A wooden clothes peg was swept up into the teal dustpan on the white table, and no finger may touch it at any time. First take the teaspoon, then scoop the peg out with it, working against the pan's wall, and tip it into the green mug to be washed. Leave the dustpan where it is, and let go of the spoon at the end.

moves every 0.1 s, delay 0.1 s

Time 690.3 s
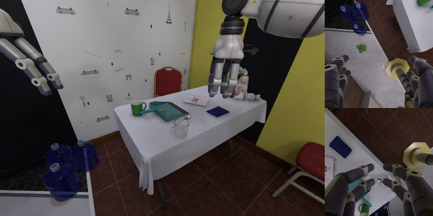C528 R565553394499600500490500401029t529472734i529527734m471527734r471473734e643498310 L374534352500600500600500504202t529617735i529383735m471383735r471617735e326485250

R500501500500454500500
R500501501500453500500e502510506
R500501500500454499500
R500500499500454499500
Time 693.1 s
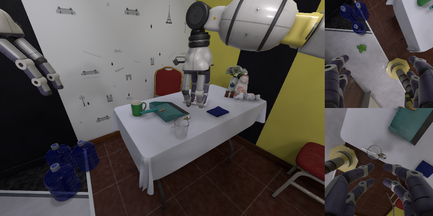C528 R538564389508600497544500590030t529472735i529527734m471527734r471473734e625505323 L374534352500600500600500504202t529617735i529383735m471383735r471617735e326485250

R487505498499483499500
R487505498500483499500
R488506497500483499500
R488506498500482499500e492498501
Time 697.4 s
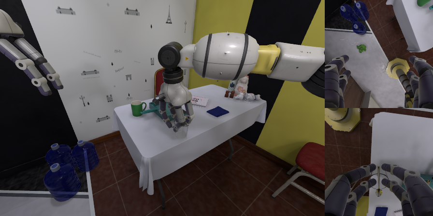C528 R516595386512599510437500578017t529479734i529522735m471521735r471479735e615517332 L374534352500600500600500504202t529617735i529383735m471383735r471617735e326485250

R500500500
hold
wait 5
R501499500t500505500i500495500m500495500r500505500
hold
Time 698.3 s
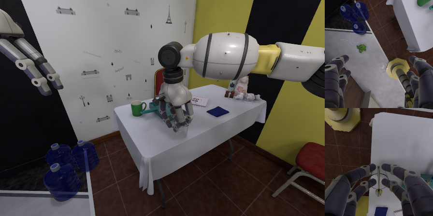C528 R516594386512599510437500578017t529479735i529522735m471522735r471478735e615517332 L374534352500600500600500504202t529617735i529383735m471383735r471617735e326485250

Rt500505500i500495500m500495500r500505500
Rt500505500i500495500m500495500r500505500
Rt500505500i500495500m500495500r500505500
Rt500499500i500499500m500495500r500505500
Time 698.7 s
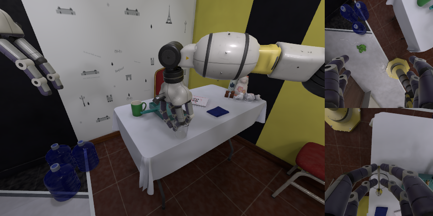C528 R517594386512599510437500578007t529485735i529517735m471515735r471485735e615517332 L374534352500600500600500504202t529617735i529383735m471383735r471617735e326485250

Rt500502499i500496498m500498499r500502499
Rt500505498i500492497m500494497r500506497
Rt500507498i500492497m500493497r500507497
Rr500507497
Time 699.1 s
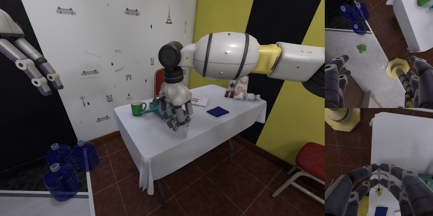C528 R517594386512599510437500578005t529485735i529516735m471514735r471486735e615517332 L374534352500600500600500504202t529617735i529383735m471383735r471617735e326485250

hold
Ri500492497
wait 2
R500498500e499496498
R500497500
R500494500
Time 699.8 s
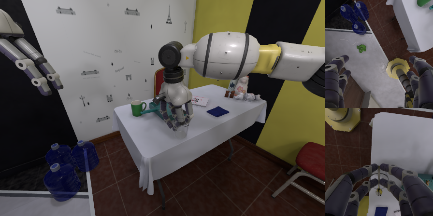C528 R517594386512599510437500578005t529485735i529516735m471514735r471486735e615516332 L374534352500600500600500504202t529617735i529383735m471383735r471617735e326485250

R500492500
R500488500
R500484500
R500478500
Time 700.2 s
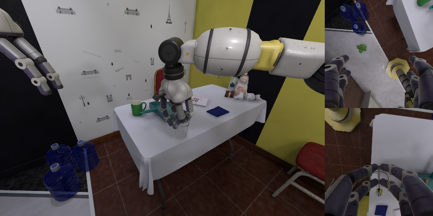C528 R517590386512599509437500578005t529485735i529516735m471514735r471486735e615514331 L374534352500600500600500504202t529617735i529383735m471383735r471617735e326485250

R500476500
R500484500
hold
hold
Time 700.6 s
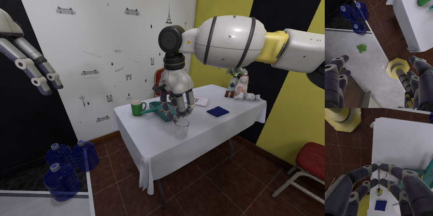C528 R516581386511599510437500578005t529485735i529516735m471514735r471486735e614511330 L374534352500600500600500504202t529617735i529383735m471383735r471617735e326485250

hold
R497495510498507502500t500507497i500491497m500492497r500508497
R494490521496514506500t500511495i500485494m500487494r500513494e489500503
R494490526495516507500t500513494i500482492m500483492r500517492
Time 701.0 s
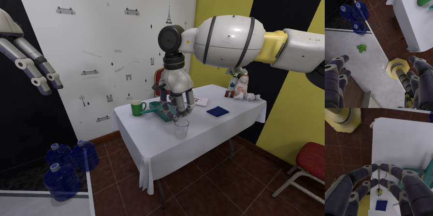C528 R516580387511599508440500580005t529485735i529516735m471514735r471486735e613511331 L374533352500600500600500504202t529617735i529383735m471383735r471617735e326485250

R494492524497516507500i500481492
R494494523498516508500r500516493
R494495523498516508500m500484493
R495497522499516508500
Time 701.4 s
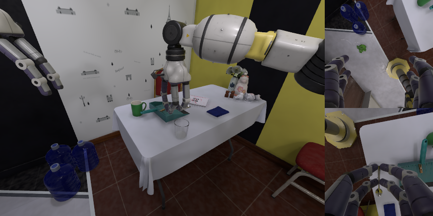C528 R513577397501600499462501593004t530486734i529515735m471513734r471487734e608514332 L374534352500600500600500504202t529617735i529383735m471383735r471617735e326485250

R494498522500516508500
R495498521500516508500
R495498521501516509500
R495499521502516509500
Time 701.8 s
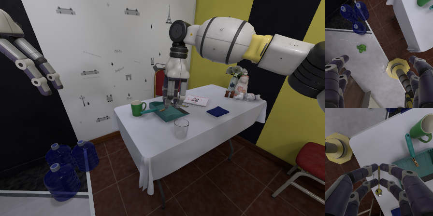C528 R510575407488599497486502599004t530486734i529515735m471513734r471487734e607517334 L374534352500600500600500504202t529617735i529383735m471383735r471617735e326485250

R495499521502516509500e512503499
R494499521502516509500e512501498
R495499520502516509500
R496499520503516509500
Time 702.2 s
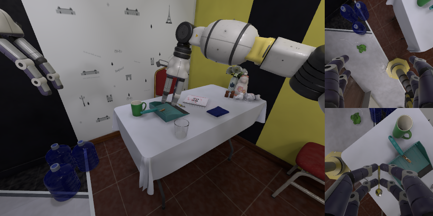C528 R507575416476597502511501599004t530486734i529515735m471513734r471487734e609519334 L374534352500600500600500504202t529617735i529383735m471383735r471617735e326485250

R495500520504515509500
R494499519504515509500
R494499519504516508500
R495499520505517508500 L500500500
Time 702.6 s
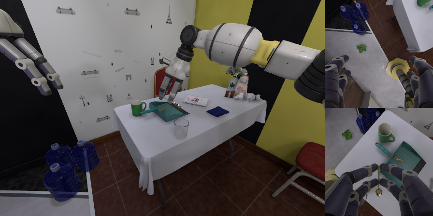C528 R504575426466593512534501594004t530486734i529515735m471513734r471487734e614521334 L374534352500600500600500504202t529617735i529383735m471383735r471617735e326485250

R494500518506516508500
R494500518506515508500
R494500519506516508500
R493501519507516508500
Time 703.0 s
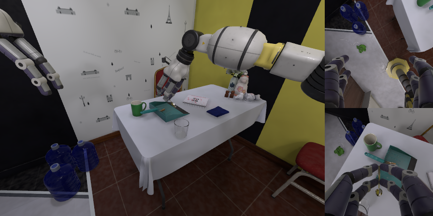C528 R501575435461588527557500582004t530486734i529515735m471513734r471487734e618521333 L374534352500600500600500504202t529617735i529383735m471383735r471617735e326485250

R493501520507516507500e507494495
R493501520507516506500e502491495
R492501519508515506500e499490496
R492503519509516505500
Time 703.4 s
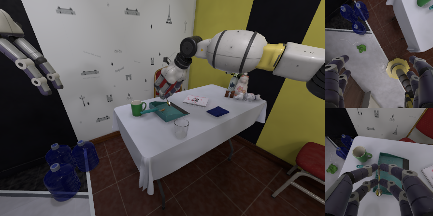C528 R498575445462582544576500565004t530486734i529515735m471513734r471487734e620519332 L374534352500600500600500504202t529617735i529383735m471383735r471617735e326485250

R492503519509516505500
R491504520508516504500
R491505520508515504500
R490507521509516503500
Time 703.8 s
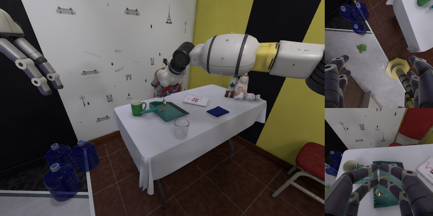C528 R495576455469573561589500545004t530486734i529515735m471513734r471487734e614514332 L374534352500600500600500504202t529617735i529383735m471383735r471617735e326485250

R490510523510516502500
R489516523509514501500
R490521523507511501500
R492522521506509501500
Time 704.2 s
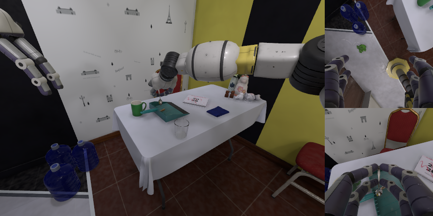C528 R491580466482565574597500523004t530486734i529515735m471513734r471487734e601514334 L374534352500600500600500504202t529617735i529383735m471383735r471617735e327485250

R493519517506507500500e475508505
R495511509
hold
R501500499501500500500
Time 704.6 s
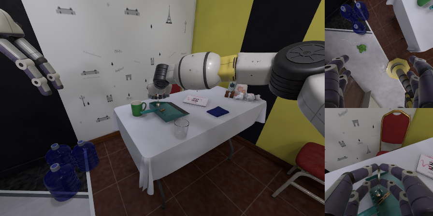C528 R489588473489560580599500513004t530486734i529515735m471513734r471487734e591518336 L374534352500600500600500504202t529617735i529383735m471383735r471617735e327485250

hold
hold
hold
hold
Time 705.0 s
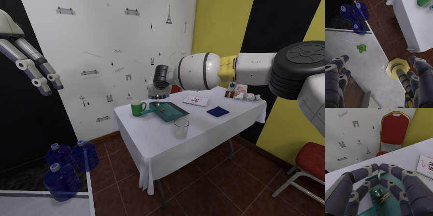C528 R489588473489559580599500513004t530486734i529515735m471513734r471487734e591518336 L374534352500600500600500504202t529617735i529383735m471383735r471617735e326485250

hold
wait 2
R498508499
R496516498500501500500
R497519498
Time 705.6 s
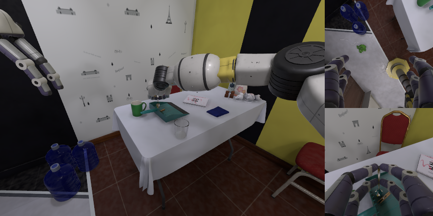C528 R488590473489559580599500513004t530486734i529515735m471513734r471487734e591519336 L374534352500600500600500504202t529617735i529383735m471383735r471617735e326485250

R499515499
R502508498
R504503495
R506499492500501500500
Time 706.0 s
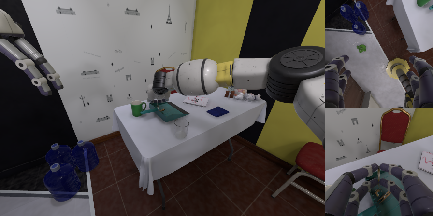C528 R488596472490559580599500512004t530486734i529515735m471513734r471487734e590521337 L374534352500600500600500504202t529617735i529383735m471383735r471617735e326485250

R507499489499503500500
R507501487499504500500
R508501487499504500500
R510500488499504500500
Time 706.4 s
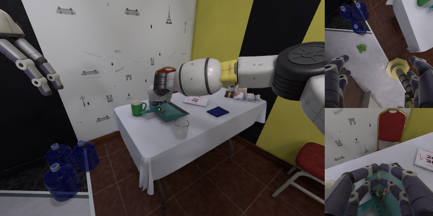C528 R492596467493559581600500508004t530486734i529515735m471513734r471487734e593519336 L374534352500600500600500504202t529617735i529383735m471383735r471617735e326485250

R512499490499504499500e502491496
R513500494499504499500e502492496
R514500496499504500500
R516500499499504500500
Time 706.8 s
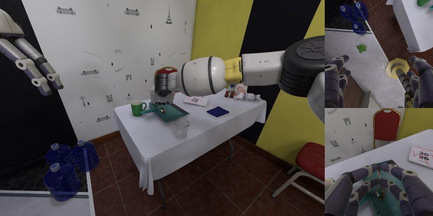C528 R497595463498559581600500503004t530486734i529515735m471513734r471487734e595515335 L374534352500600500600500504202t529617735i529383735m471383735r471617735e326485250

R517500500500504499500
R516500501500504499500
R514499503499504500500
R507491503499503500500
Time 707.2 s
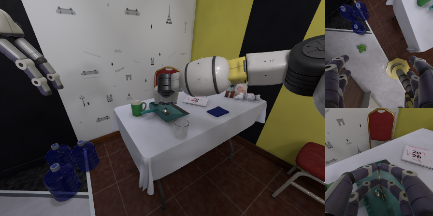C528 R505595463502559581600500497004t530486734i529515735m471513734r471487734e598515334 L374534352500600500600500504202t529617735i529383735m471383735r471617735e326485250

R500484504500502500500
R501487514500505499500
R507496526500510499500
R510503532500512500500
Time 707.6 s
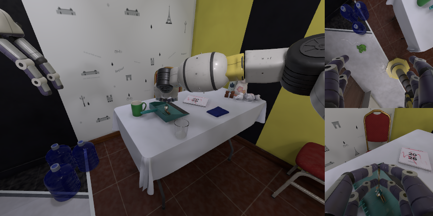C528 R507590468508560580600500490004t530486734i529515735m471513734r471487734e596514334 L374534352500600500600500504202t529617735i529383735m471383735r471617735e326485250

R510501529501511500500
R506498517e479506503
R501499505502502499500
hold
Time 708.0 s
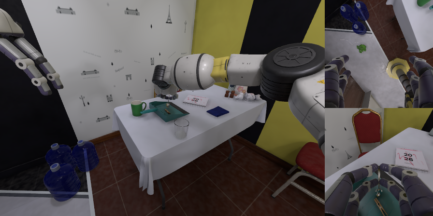C528 R511590478518560578598500478004t530486734i529515735m471513734r471487734e584519337 L374534352500600500600500504202t529617735i529383735m471383735r471617735e326485250

R500500500501500500500
R500500500
hold
hold
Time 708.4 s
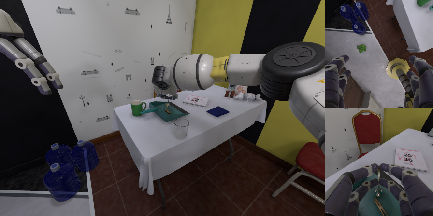C528 R511590478518559578598500478004t530486734i529515735m471513734r471487734e584519336 L374534352500600500600500504202t529617735i529383735m471383735r471617735e326485250

hold
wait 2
R502502496
R504506493
R504510495
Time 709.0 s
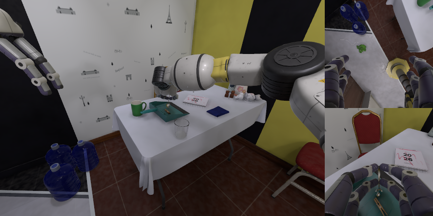C528 R511591477518559579598500478004t530486734i529515735m471513734r471487734e584519336 L374534352500600500600500504202t529617735i529383735m471383735r471617735e326485250

R501512498
R498509499
R494502497
R490499494500502500500
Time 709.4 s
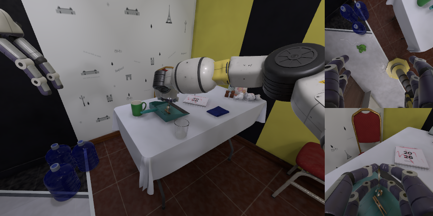C528 R511595475518559579598500478004t530486734i529515735m471513734r471487734e586520337 L374534352500600500600500504202t529617735i529383735m471383735r471617735e326485250

R487500492500503500500t500513494i500481492r500515494
R487501491500503500500
R488500490500503500500
R488500489500503500500
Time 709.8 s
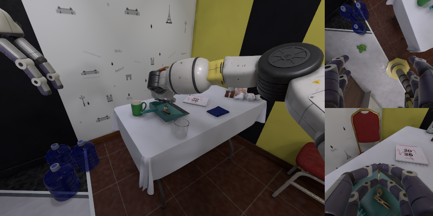C528 R506595472521559578597501474003t530486734i529515735m471513734r471487734e581519336 L374534352500600500600500504202t529617735i529383735m471383735r471617735e326485250

R488500488499504499500
R489500488499504499500
R490500488500504500500
R492500486500503500500
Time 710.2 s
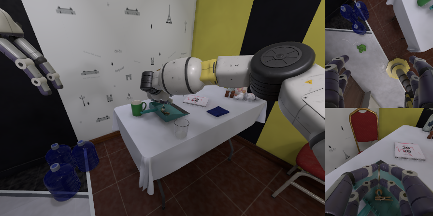C528 R501595466525559577595500469003t530486734i529515735m471513734r471487734e575519336 L374534352500600500600500504202t529617735i529383735m471383735r471617735e326485250

R494500486500503500500
R496500486500504500500
R498500485499504499500
R502500485499503499500
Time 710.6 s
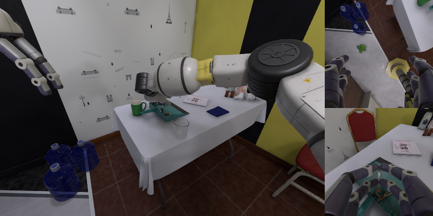C528 R499595460528559576594501465003t530486734i529515735m471513734r471487734e572518335 L374534352500600500600500504202t529617735i529383735m471383735r471617735e326485250

R505499487500504500500
R509492496500508500500
R511486505498512500500
R515489508496515502500
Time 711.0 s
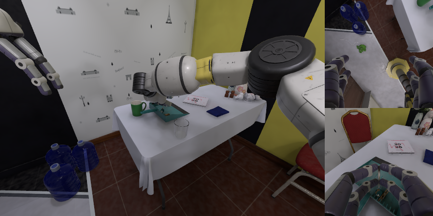C528 R502592456535559573590501457003t530486734i529515735m471513734r471487734e571516334 L374534352500600500600500504202t529617735i529383735m471383735r471617735e326485250

R520498508495515503500
R522504507495514504500
R522503506495514505500
R521503504496513505500
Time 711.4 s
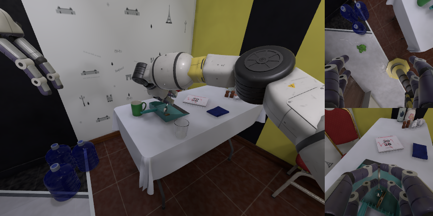C528 R511592459545567558578501438003t530486734i529515735m471513734r471487734e564521335 L374534352500600500600500504202t529617735i529383735m471383735r471617735e326485250

R522502504497513505500
R523504504497514505500
R522504503497514506500
R521504501497513506500
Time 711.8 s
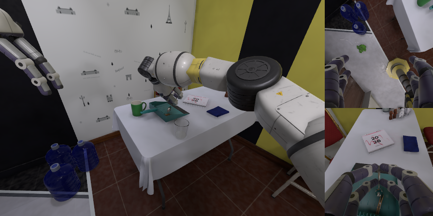C528 R521594460549575544563503423003t530486734i529515735m471513734r471487734e561527336 L374534352500600500600500504202t529617735i529383735m471383735r471617735e326485250

R522503501498513505500
R522504500498514506500
R520505500498513506500
R513502500499508503500
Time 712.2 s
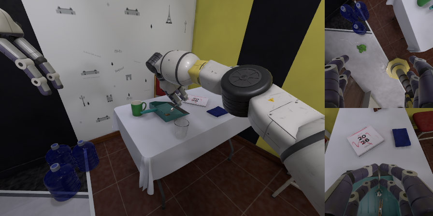C528 R531596459548582530545505411003t530486734i529515735m471513734r471487734e558533338 L374534352500600500600500504202t529617735i529383735m471383735r471617735e326485250

hold
hold
hold
hold
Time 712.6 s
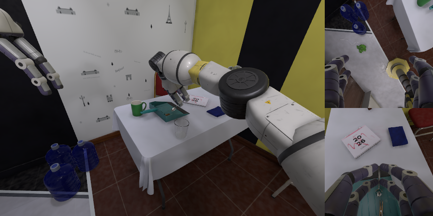C528 R533596459548583527541506409003t530486734i529515735m471513734r471487734e557535338 L374534352500600500600500504202t529617735i529383735m471383735r471617735e326485250

hold
R500500500
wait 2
R498503497
R497505494
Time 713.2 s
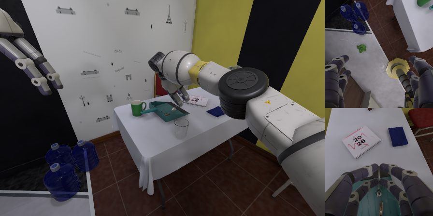C528 R533596459549583527541506409003t530486734i529515735m471513734r471487734e557535338 L374534352500600500600500504202t529617735i529383735m471383735r471617735e326485250

R496506493
R497506493
R497506495
R498506498
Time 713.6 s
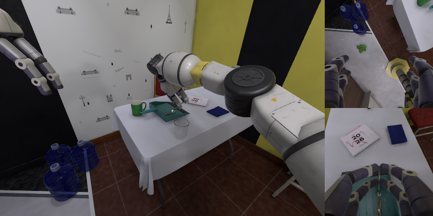C528 R531599456549583528542506409003t530486734i529515735m471513734r471487734e561533338 L374534352500600500600500504202t529617735i529383735m471383735r471617735e326485250

R497504499
R496501499
R496499498
R496500498
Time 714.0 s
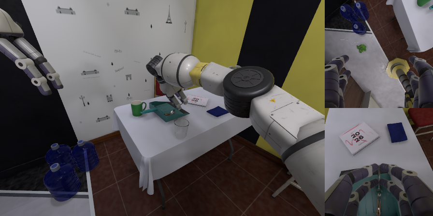C528 R530600455549583527541506409003t530486734i529515735m471513734r471487734e560534338 L374534352500600500600500504202t529617735i529383735m471383735r471617735e326485250

R496501501
R496501503
R496500505m500485494
R496500505
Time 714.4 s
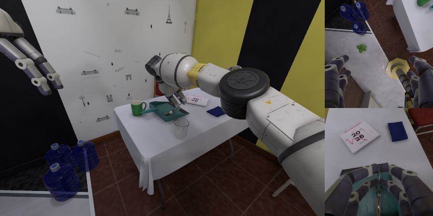C528 R528601456549583527541505409003t530486734i529515735m471513734r471487734e557535338 L374534352500600500600500504202t529617735i529383735m471383735r471617735e326485250

hold
R499499501501500500500
hold
hold
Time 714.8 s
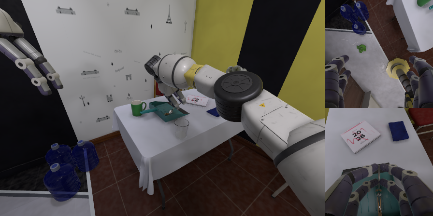C528 R527600457549583527541506409003t530486734i529515735m471513734r471487734e554537338 L374534352500600500600500504202t529617735i529383735m471383735r471617735e326485250

R500500500
hold
hold
hold
hold
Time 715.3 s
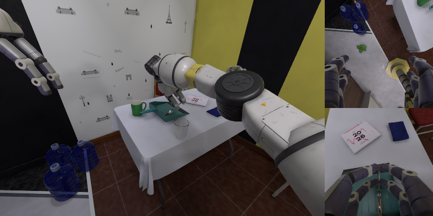C528 R527600457548583527541506409003t530486734i529515735m471513734r471487734e554537338 L374534352500600500600500504202t529617735i529383735m471383735r471617735e326485250

R500500499502500501500
R499500498504499501500
R500499498
R499499499500500501500
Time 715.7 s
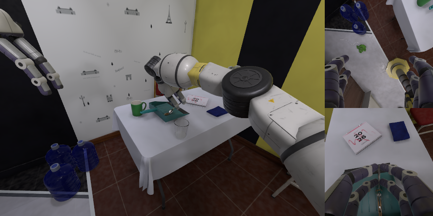C528 R527600457548582531542510410003t530486734i529515735m471513734r471487734e559534338 L374534352500600500600500504202t529617735i529383735m471383735r471617735e326485250

R498498500
R498496499
R497495498
R497495499
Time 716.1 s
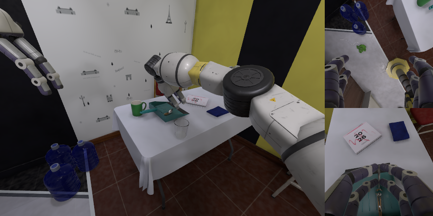C528 R527599456547583531542510410003t530486734i529515735m471513734r471487734e559533338 L374534352500600500600500504202t529617735i529383735m471383735r471617735e326485250

R497495499
R497494499
R496494498
R496494498
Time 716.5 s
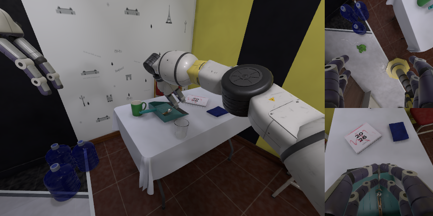C528 R525597456547583531542510410003t530486734i529515735m471513734r471487734e558533338 L374534352500600500600500504202t529617735i529383735m471383735r471617735e326485250

R496495499
R496495499
R496495498
R496495498
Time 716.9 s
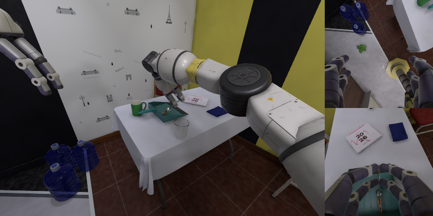C528 R523594455547583530542510410003t530486734i529515735m471513734r471487734e556532337 L374534352500600500600500504202t529617735i529383735m471383735r471617735e326485250

R495495498
R495496498
R495496498
R495495498
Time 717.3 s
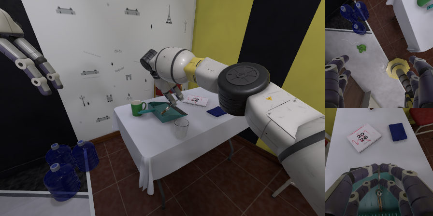C528 R521592454547583531542510410003t530486734i529515735m471513734r471487734e554531336 L374534352500600500600500504202t529617735i529383735m471383735r471617735e326485250

R495495498
R495496497
R494497497
R493497497
